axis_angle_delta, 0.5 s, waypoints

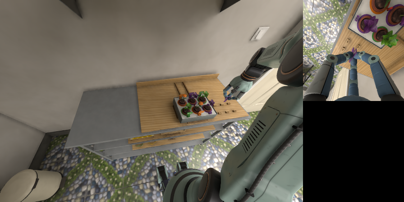R 367 -336 190, 1 -1 -100, 100 1 1, 0, tips 0 -9 146, 6 4 145, -6 4 146. Base. Camera 48 198 668, 60 -10 -79, -16 -99 0

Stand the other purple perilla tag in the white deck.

position: -2.9 7.9 -2.7; rotation: 0.63 0.44 -0.64 0.7; thumb: 0.0 0.9 -0.5; index: -1.1 -0.7 -0.7; middle: 1.1 -0.8 -0.8
base: 0.0 0.0 0.0
